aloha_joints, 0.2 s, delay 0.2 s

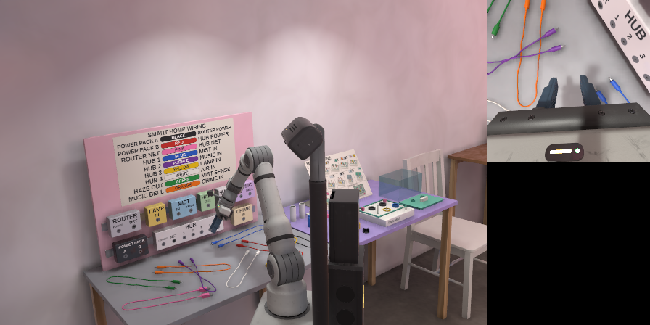R joints 55 26 100 38 55 -103, 464 -385 892, 46 22 -86, 42 -91 -1, 36. Torso joints 361. Base. Camera -231 1455 1691, 27 -93 -25, -96 -26 -6
[0.964, 0.456, 1.752, 0.664, 0.960, -1.794, 0.33, 0.361, 0.000, 0.000, 0.000]

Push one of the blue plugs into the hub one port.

[1.038, 0.773, 1.397, 0.735, 1.090, -1.939, 0.33, 0.361, 0.000, 0.000, 0.000]
